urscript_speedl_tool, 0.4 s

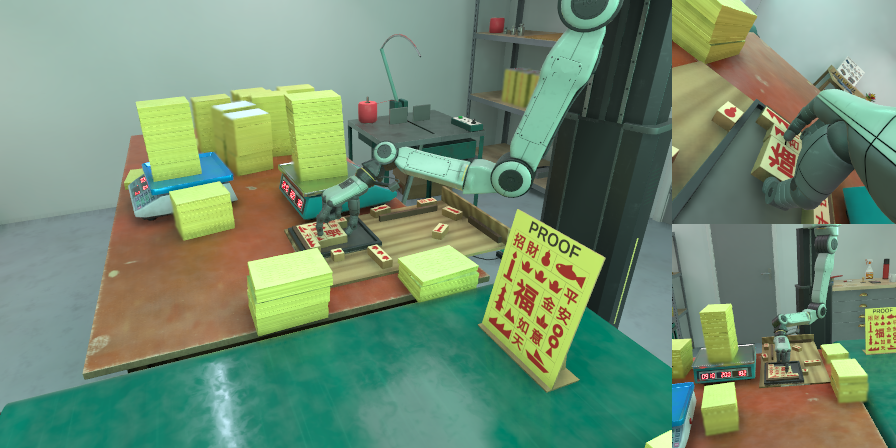R -28 616 1207, -22 97 -5, -92 -22 -34, 41, tips 20 16 145, 19 99 149, 8 54 76, -13 51 68. Base. Camera 1439, -2 44 90, 100 4 0

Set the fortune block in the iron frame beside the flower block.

speedl(in_tool([-0.001, 0.004, -0.024, 0.00, 0.00, 0.00]), a=5)
rq_move(161)
set_thumb([-0.005, -0.004, 0.003])
set_index([0.001, -0.001, -0.003])
set_middle([0.000, 0.000, 0.000])
set_ring([0.000, 0.000, 0.000])
set_base([0.000, 0.000, 0.000])
